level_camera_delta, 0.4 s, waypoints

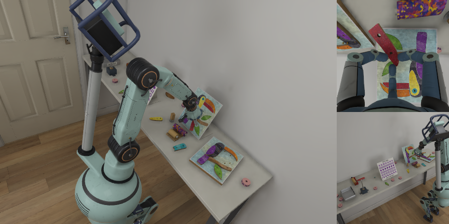R 295 846 978, 39 87 30, -18 -25 95, 24, tips 0 -20 132, 18 10 132, -17 8 132. Base. Camera 981, 9 63 77, 99 -15 0

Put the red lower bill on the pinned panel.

R571501447526571514485t500501500i494496496m503502499 B500500500
